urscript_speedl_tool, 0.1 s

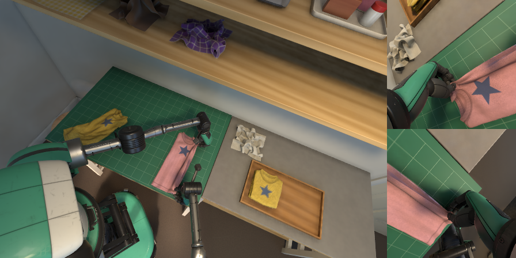R 30 977 189, -67 71 23, 67 71 -24, 0, tips 14 45 122, 22 59 126, 4 58 125, -13 53 122, -27 55 109. L 137 971 448, -41 90 16, -84 -44 32, 0, tips 17 -46 122, 21 -60 126, 4 -55 124, -13 -53 122, -28 -55 109. Base. Camera 1007, 10 87 48, 99 -12 0

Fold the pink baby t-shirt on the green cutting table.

speedl(in_tool([0.000, 0.000, 0.000, 0.00, 0.00, 0.00]), a=5) # right
rq_move(255) # right
set_thumb([-0.010, -0.095, 0.042]) # right
set_index([0.000, 0.053, 0.024]) # right
set_middle([-0.003, 0.032, 0.018]) # right
set_ring([0.000, 0.026, 0.000]) # right
set_little([-0.009, 0.021, 0.000]) # right
speedl(in_tool([0.000, 0.000, 0.000, 0.00, 0.00, 0.00]), a=5) # left
rq_move(255) # left
set_thumb([-0.010, 0.095, 0.041]) # left
set_index([0.005, -0.050, 0.020]) # left
set_middle([-0.001, -0.020, 0.006]) # left
set_ring([0.000, -0.026, 0.000]) # left
set_little([0.000, -0.026, 0.000]) # left
set_base([0.000, 0.000, 0.00])
